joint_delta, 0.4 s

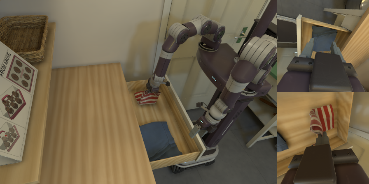R joints -19 64 17 88 127 -27 -109, 427 -150 828, 0 -39 -92, -2 -92 39, 3. L joints 28 26 36 126 -16 -25 83, 329 302 942, 31 3 -95, 95 9 31, 59. Torso joints 816. Base. Camera 804 700 1755, -22 -66 -72, -97 25 7

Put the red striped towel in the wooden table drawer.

R460570475440553477484499 L500500500500499500500500 B500500500
